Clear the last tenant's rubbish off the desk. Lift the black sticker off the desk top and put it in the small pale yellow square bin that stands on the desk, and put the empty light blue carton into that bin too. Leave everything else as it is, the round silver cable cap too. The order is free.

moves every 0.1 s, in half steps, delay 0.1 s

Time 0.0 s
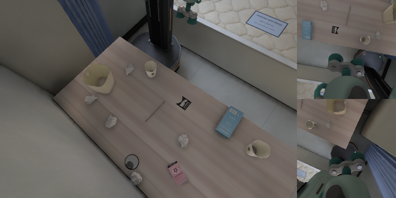C567 R404588428511599488401511505040e387534508 L518596362491598485429504570040e488529433

hold
L499506497500504500500
L501516491499510497500
L502532485499516494500
L503544480497524493500
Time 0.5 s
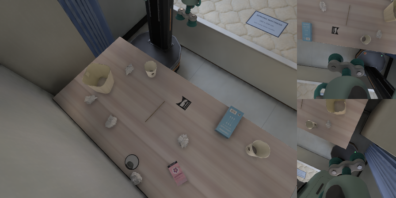C567 R404588428511599488401511505040e387534508 L519599361492599486434505575040e487530430

L501552475495530492500
L504558472495534490500
L504562472495534490500
L502564471495534490500e475538449
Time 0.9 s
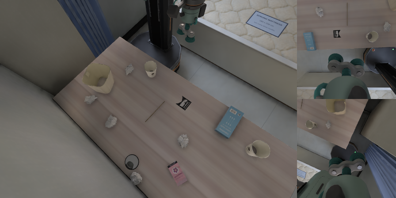C567 R404589428511599488401511505040e387534508 L519610355495599484451511586040e483534423

L502562471496536491500e478542449
L503562469496536491500
L505562470495534490500
L504562472495534490500
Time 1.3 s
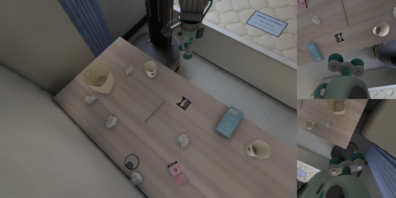C567 R404589428511599488401511505040e387534508 L520625348498598482479517596040e479545410

L504562472495534490500
L502562471495536490500
L502562471495536490500
L504562472495534490500e488550459
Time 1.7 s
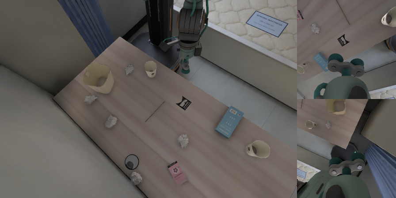C567 R404589428511599488401511505040e387534508 L520639341500598479507521598040e477554402

L504562472495534490500e489554460
L504562472495534490500
L503562469495536490500
L505562470496536491500
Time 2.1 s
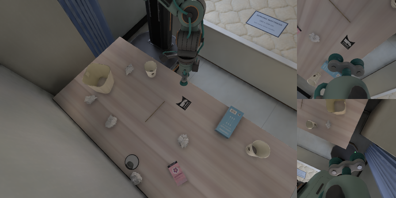C567 R404589428511599488401511505040e387534508 L521652335502597476533522592040e475565393

L504560472496534491500
L504560472495534490500
L501552475495530490500
L503542480497524493500e498544480
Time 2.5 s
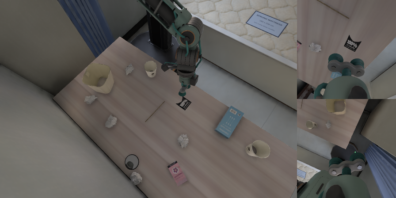C567 R404589428511599488401511505040e387534508 L522664329503596473554521581040e476573388

L502532485498518496500
L502524489498514496500
L499514494498508496500
L499506497
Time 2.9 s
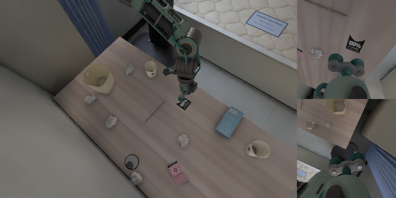C567 R404589428511599488401511505040e387534508 L522671326503596471565520573040e475581385

hold
hold
L500500500502500501460
L500512496503500502500
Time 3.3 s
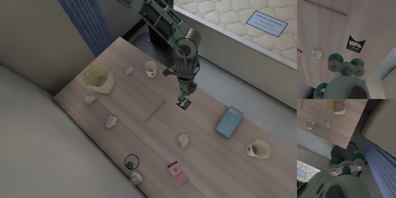C567 R404589428511599488401511505040e387534508 L522671326503596471565520573040e475582385

L499528490507500504500
L496550483512500507500
L495566478515502510500
L497572475516502512500
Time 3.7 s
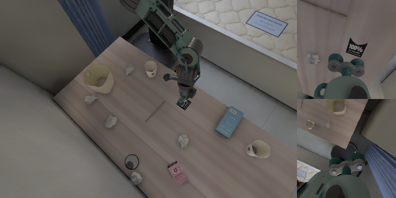C567 R404589428511599488401511505040e387534508 L521681323498598479565517574000e483588380

L496568476516500512500
L497556482514500508500
L498542487508500505500
L499528494e514530492
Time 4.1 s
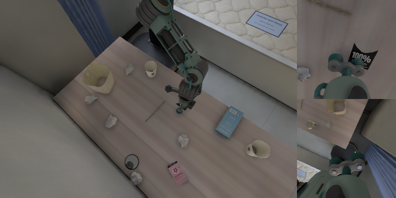C567 R404589428511599488401511505040e387534508 L520693318492599489564514576000e494597375

L498518499
L497510501
hold
hold
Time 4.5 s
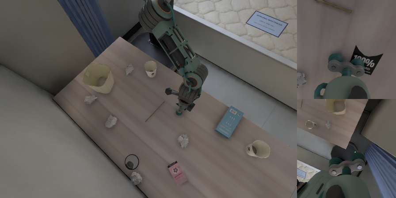C567 R404589428511599488401511505040e387534508 L520696318492599489564513576000e494600374

L502498501
L502496501499500502500
hold
L500494500
L500494500500500500500
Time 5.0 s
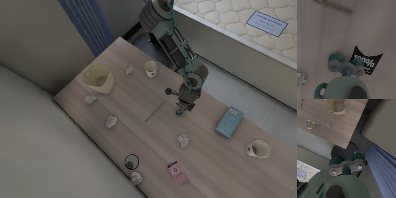C567 R404589428511599488401511505040e387534508 L520696318491599489564514576000e494600374

hold
L499496502503502499500
hold
L499494502501500498500
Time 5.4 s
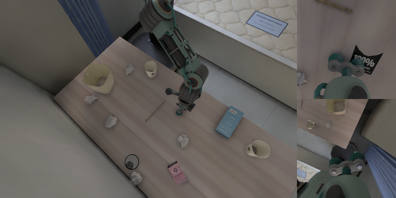C567 R404589428511599488401511505040e387534508 L520696318491599491565513575000e495600374

hold
L502494501501500498500
hold
L502496501501500498500
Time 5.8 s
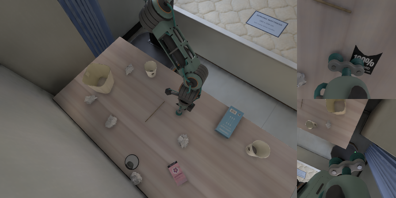C567 R404589428511599488401511505040e387534508 L520696318492599491565512575000e495600374

L499498502
hold
hold
L499500502495500497500
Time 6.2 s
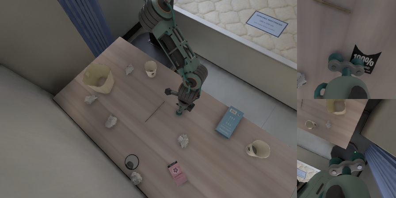C567 R404589428511599488401511505040e387534508 L520695318494599492565510575000e494600374

L499496502491500492500
L499494502494500491500
L498496499494500494500
L500498500496500495500
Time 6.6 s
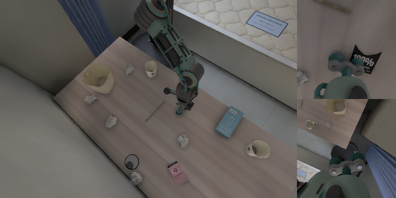C567 R404589428511599488401511505040e387534508 L520695318499599488565510575000e489599376

L502498501496500495500
L499496502494500494500
L497496501494500494500
L499496502494500491500
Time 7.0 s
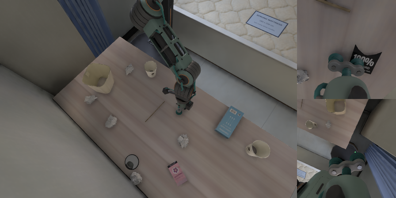C567 R404589428511599488401511505040e387534508 L520694319503599485566509575000e485599377

L497496501494500491500
L499496502492500490500
L497494501491500488500
L498492503488500485500
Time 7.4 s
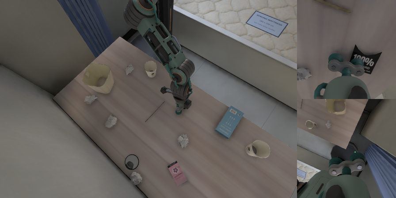C567 R404589428511599488401511505040e387534508 L520693319509598481566508575000e480599379

L495492504485500486500
L495494504487500487500
L495494504489500488500
L494494506493500493500
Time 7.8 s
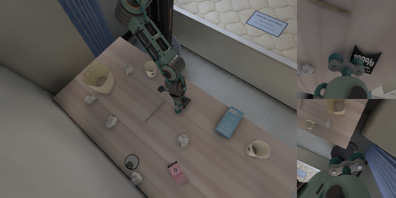C567 R404589428511599488401511505040e387534508 L519692320521594472567508574000e468600384

L494494506
L495492504
L496490502e492500505
L499488502496502502500e492500505
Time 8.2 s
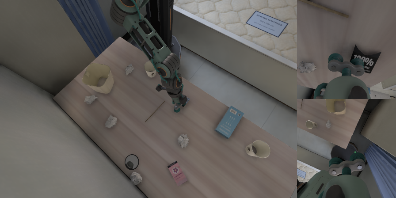C567 R404589428511599488401511505040e387534508 L518690321523592470567508574000e466600386

L499488502e499492502
hold
hold
L500500500
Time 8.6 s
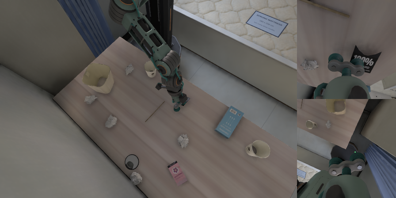C567 R404589428511599488401511505040e387534508 L517688321522592468567509573000e465599386

hold
L497496501499500502500
L493484503498500503500
L487466506498498503500
L476444509499496506500
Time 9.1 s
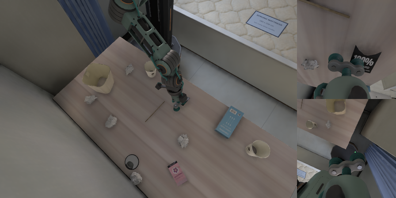C567 R404589428511599488401511505040e387534508 L517687321521592468567510573000e465597386

L467430512499496506500
L452422517499494509500e475440536
L437422522498492511500e470440545
L425434526500490512500e467446550
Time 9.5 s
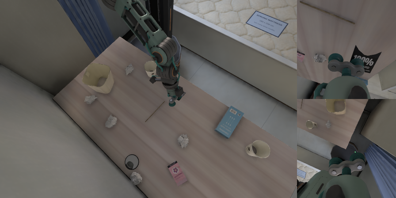C567 R404589428511599488401511505040e387534508 L508671324517593468563515576000e459583395

L415448530500490512500
L409464533497490512500
L404474532497490512500
L403480534499492513500
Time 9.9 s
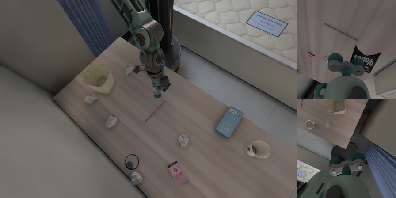C567 R404589428511599488401511505040e387534508 L492662330513594467557520580000e453576404

L401480535499492513500
L403482534499490513500e480466556
L404482532497490512500e497450550
L403480534497492512500e510442544
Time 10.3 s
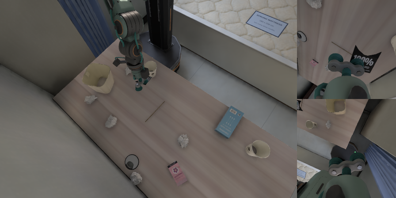C567 R404589428511599488401511505040e387534508 L471657337507594467549525584000e447570416

L402480536498490511500e518442539
L403480534500490512500e522448533
L402480533499490513500e525454525
L401480535497492512500e525458520
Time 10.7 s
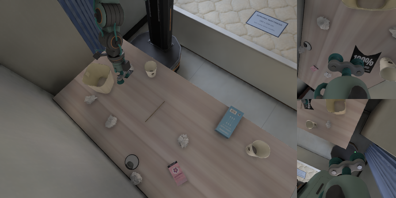C567 R404589428511599488401511505040e387534508 L450653345501594467540530587000e450558425

L403480534497492512500e525466513
L406480534497492512500e526474504
L410482531497492512500e524480496
L422484527498492511500e520486491
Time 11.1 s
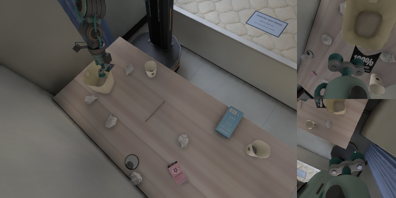C567 R404589428511599488401511505040e387534508 L427648353494594465530535589000e457549427

L437488522497494508500e508494495
L456492515497496508500e501500498
L469494512
L484498507499498502500
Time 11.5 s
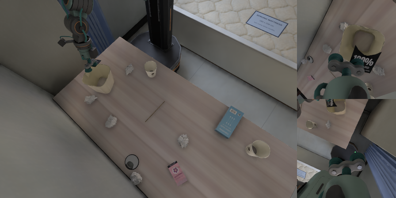C567 R404589428511599488401511505040e387534508 L415646357491593464525537590000e458549426

hold
hold
hold
hold
L502512497494500501500e500504493
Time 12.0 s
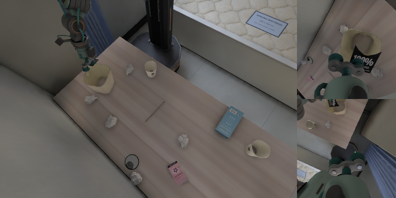C567 R404589428511599488401511505040e387534508 L413646358491593464523537590000e457549427

L501530494491500504500e499510483
L503550492486500503500e493520477
L504564490483500504500
L502568489485500505500e482538472
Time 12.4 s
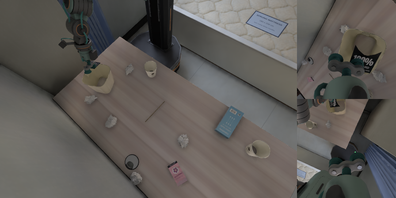C567 R404588428511599488401511505040e387534508 L414652357489591459523542588000e457551424

L501568494486500503500e483540471
L501564498490500501500
L502558501492500502500
L500554500
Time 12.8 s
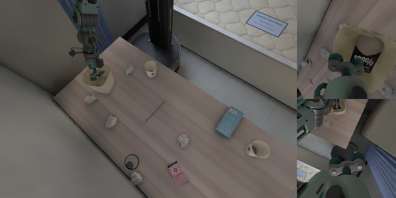C567 R404589428511599488401511505040e387534508 L414668355487586451522551583000e451562417

L500548500494500501500
L500538500494500501500
L502526501e495518490
L502512501e502510489
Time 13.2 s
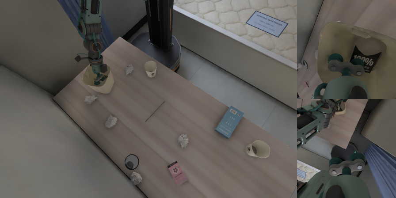C567 R404589428511599488401511505040e387534508 L414677355487584448521554582000e449567416

hold
hold
hold
L500500500497500501530
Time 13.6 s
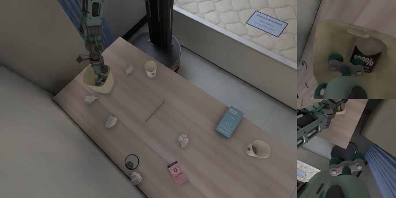C567 R404589428511599488401511505040e387534508 L414679355487584448521554582000e449568414

hold
L500500500
L500500500500500500500
L500496500
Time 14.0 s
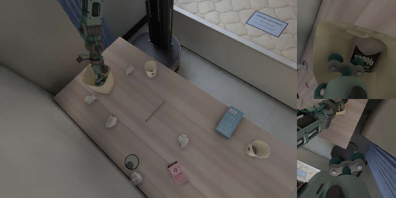C567 R404589428511599488401511505040e387534508 L414679355486584447521555581040e449568414

L500480500503500499500
L501460503
L501438503506500499500
L501420503508500498500
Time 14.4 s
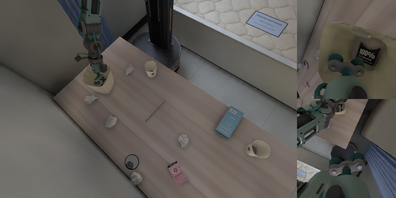C567 R404589428511599488401511505040e387534508 L414673356487585448521553582040e452562416

L504410500508502498500
L515414498509502496500
L550442488508502495500
L585472477506504494500
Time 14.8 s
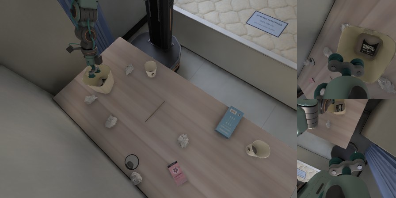C567 R404589428511599488401511505040e387534508 L416657356488588453523548584040e459553419

L602496472507506493500e550476480
L606508469505506492500
L608512470504508493500
L608512470504508493500
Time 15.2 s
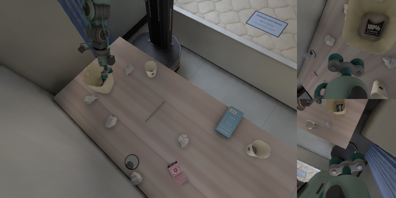C567 R404589428511599488401511505040e387534508 L439654349491590458529543585040e473546413

L607512472504506493500
L608512470503506492500
L608512470503506492500
L608512470504506493500
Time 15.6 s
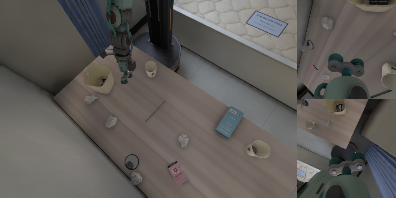C567 R404589428511599488401511505040e387534508 L459657344493591460535540585040e482545408

L608512470504506493500
L608512470503506492500e545508474
L608512470504506490500
L605512471505506492500
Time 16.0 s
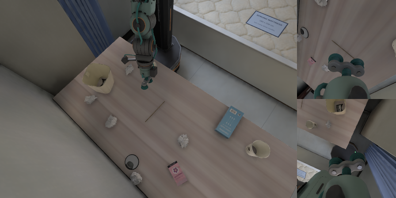C567 R404588428511599488401511505040e387534508 L486660336496593463542535584040e496547400

L605512471504506493500
L608512470503506492500
L611512470503506492500
L606512469504508493500
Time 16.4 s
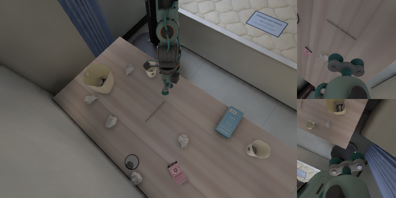C567 R404589428511599488401511505040e387534508 L506662330500594466547530583040e505549396

L608512470504508493500
L608512470503506492500
L608512470503506492500
L605512471503506492500
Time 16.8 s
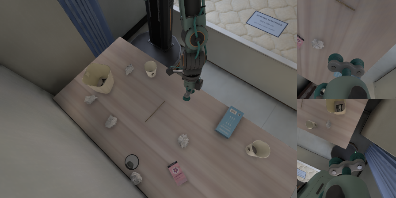C567 R404589428511599488401511505040e387534508 L529665324503595468553525581040e517555391

L605512471503506492500
L608512470503506492500
L608512470503506492500
L601510471501506494500
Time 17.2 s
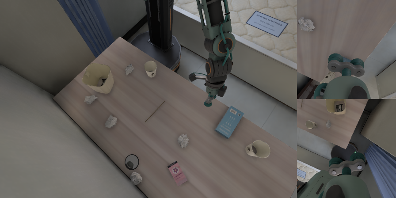C567 R404589428511599488401511505040e387534508 L555667317507595471559520579040e531566386

L583508476501504494500
L567506483501504494500
L552504488500504496500
L540504489501502498500
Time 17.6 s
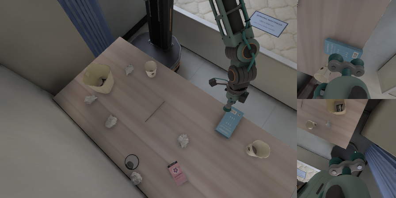C567 R404589428511599488401511505040e387534508 L571669312510596472562516577040e537572384

L523502493
hold
hold
hold
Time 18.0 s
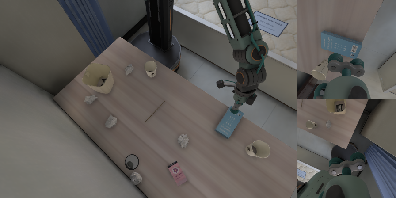C567 R404589428511599488401511505040e387534508 L577670311510596473563515576040e540576383

hold
L501518494506500499460
L503538488513500501500
L507562481521498504500
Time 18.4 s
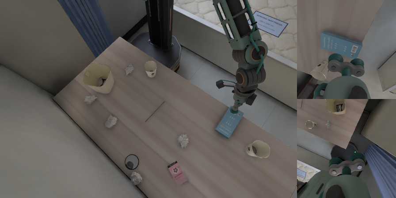C567 R404588428511599488401511505040e387534508 L577671310510596474563514577040e540577383

L511574474526498504500
L511572479523498505500
L510558485517498503500
L506538494
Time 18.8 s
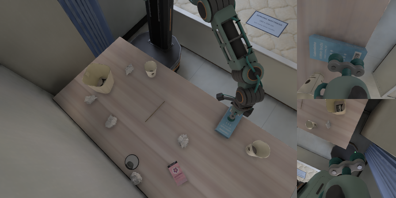C567 R404589427511599488401511505040e387534508 L578687305507599493562501579000e545606378

L504524500
L500512500
hold
hold
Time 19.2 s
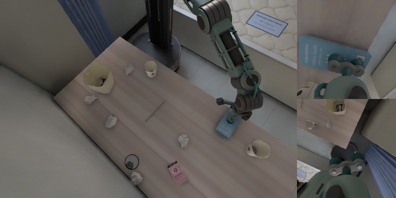C567 R403588428511599488401511505040e387534508 L579691305507600495561500579000e546611378

hold
L501508498
hold
hold
hold
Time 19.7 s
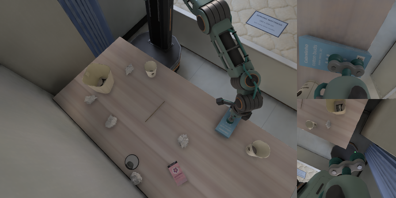C567 R403589428511599488401511505040e387534508 L579691305507600495561499579000e546612378

L496492500
L487470502498504499500
L479440503499506497500e484414499
L472416506499508494500e486398508
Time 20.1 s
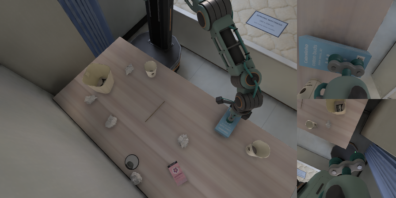C567 R404589428511599488401511505040e387534508 L577685305507600494563500578000e544601378

L467404512499510494500e478392512
L465400511500512493500
L452404513499518490500
L440416517497524486500
